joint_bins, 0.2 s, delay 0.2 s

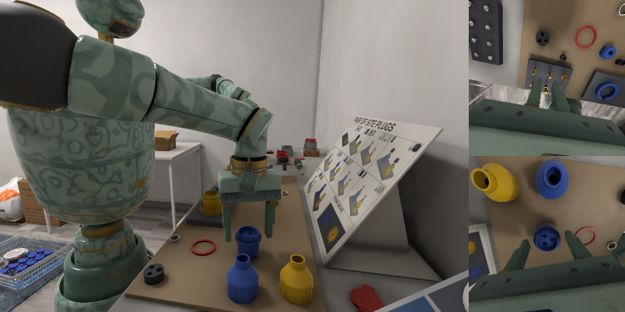R joints 101 40 -106 96 115 -89 152, 520 -207 57, 0 0 -100, -94 -34 0, 70. L joints 117 58 -116 123 117 -89 89, 425 256 111, 1 0 -100, 0 -100 0, 20. Torso joints 271. Camera 572 -614 303, -19 96 -22, 98 19 -1

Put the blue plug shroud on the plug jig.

128 128 127 129 126 128 129 70 128 128 128 128 128 128 128 46 128
